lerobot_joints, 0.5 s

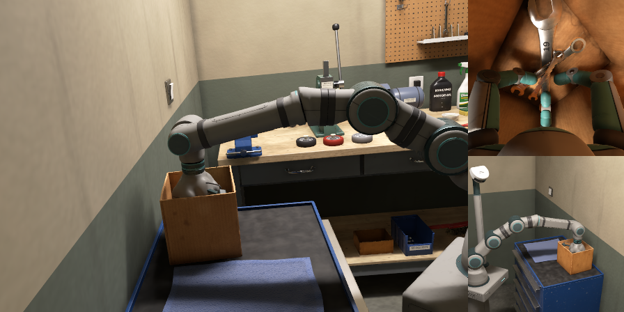R joints -38 46 1 55 0 77 -21, 623 393 977, 2 2 -100, 51 86 3, 36, tips 0 -29 161, 23 14 161, -23 14 161. Camera -219 1008 1504, 71 -64 -29, -69 -72 -10
{"j1.pos": -38.4, "j2.pos": 45.7, "j3.pos": 0.8, "j4.pos": 55.2, "j5.pos": 0.3, "j6.pos": 76.7, "j7.pos": -20.7, "grip.pos": 19, "thumb_x.pos": 0.0, "thumb_y.pos": -28.6, "thumb_z.pos": 161.4, "index_x.pos": 23.4, "index_y.pos": 13.5, "index_z.pos": 161.1, "middle_x.pos": -23.5, "middle_y.pos": 13.5, "middle_z.pos": 160.7}

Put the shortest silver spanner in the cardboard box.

{"j1.pos": -38.3, "j2.pos": 44.6, "j3.pos": 0.2, "j4.pos": 54.8, "j5.pos": 0.7, "j6.pos": 77.8, "j7.pos": -20.4, "grip.pos": 21, "thumb_x.pos": 0.0, "thumb_y.pos": -28.6, "thumb_z.pos": 160.8, "index_x.pos": 24.7, "index_y.pos": 14.4, "index_z.pos": 161.2, "middle_x.pos": -24.7, "middle_y.pos": 14.4, "middle_z.pos": 160.9}
